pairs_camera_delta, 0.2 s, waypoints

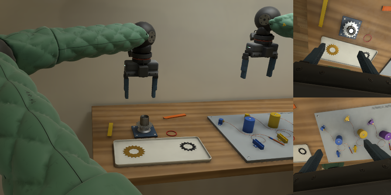R 427 -90 1073, -4 93 37, 95 -8 30, 110. L -23 -11 984, -4 93 36, 98 -3 20, 86. Camera 521, 4 -93 -37

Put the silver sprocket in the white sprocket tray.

R: position x=+0 y=+0 z=+0 rotation rx=+0.1 ry=+0.0 rz=+0.0 | L: position x=+15 y=+1 z=+38 rotation rx=+0.6 ry=-1.0 rz=-0.4
